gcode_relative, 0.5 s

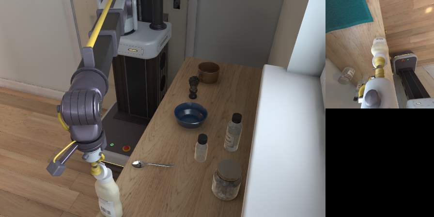R 920 360 207, 0 0 -100, 0 -100 0, 40. Camera 1283 651 755, -73 -25 -63, -32 95 0

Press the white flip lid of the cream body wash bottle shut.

G91 G1 X-17.8 Y4.0 Z-17.8
